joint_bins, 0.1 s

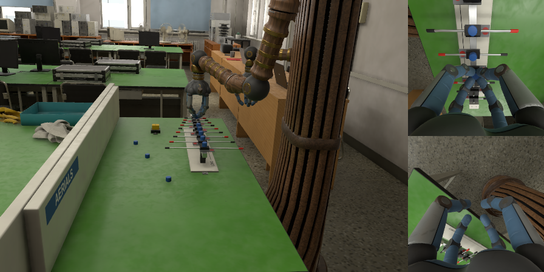R joints -7 -53 40 133 31 -87 -119, 123 -482 163, 0 0 -100, -13 99 0, 39, tips 0 -29 179, 29 0 179, 0 29 179, -29 0 179. L joints -55 12 2 94 -1 -106 -75, 407 -189 155, 1 1 -100, 60 80 1, 12, tips 0 15 176, 16 0 176, 0 -17 177, -15 0 176. Torso joints 637. Base. Camera 339 1572 624, 1 -95 -31, -100 -3 4

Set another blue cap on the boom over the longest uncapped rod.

128 128 128 128 128 128 128 51 128 128 128 128 128 128 128 128 128 128 128 128 127 130 127 124 128 130 130 0 128 128 128 128 128 128 128 128 128 128 128 128 128 128 128 128
